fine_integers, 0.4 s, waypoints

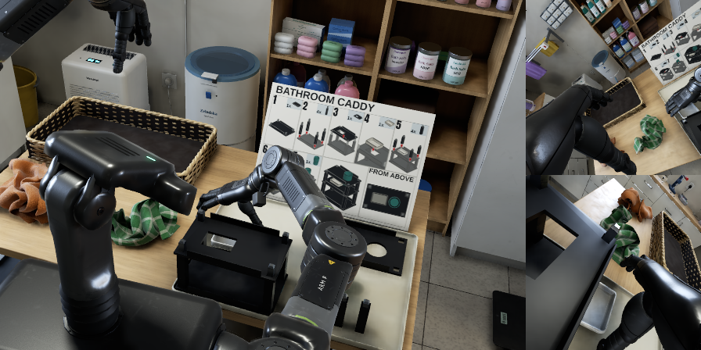R 600 -14 65, 0 0 -100, 8 100 0, 96, tips 15 -32 110, 21 126 111, 4 126 112, -12 127 108, -29 121 89. L 489 154 524, 0 0 -100, -100 0 0, 96, tips 15 12 123, 21 -106 124, 4 -106 125, -13 -107 122, -28 -104 102. Base. Camera -421 -273 996, 79 15 -59, 23 -97 6
60024,-1398,6466,-1205,-31373,4,9600,1482,-3213,11019,2139,12578,11091,414,12632,11176,-1243,12677,10847,-2942,12067,8866,48949,15409,52401,-22228,22196,-50,9600,1506,1198,12309,2108,-10566,12424,399,-10619,12530,-1253,-10689,12154,-2813,-10438,10222,0,0,0

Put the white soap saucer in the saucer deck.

60039,-1300,6232,-1214,-31412,8,9600,1482,-3013,11269,1989,12278,11391,414,11782,11476,-1240,12328,10994,-2972,12187,8786,48953,15411,52403,-22233,22200,-63,9600,1506,1198,12309,2108,-10566,12423,399,-10620,12530,-1254,-10689,12154,-2813,-10438,10222,-7,6,-1
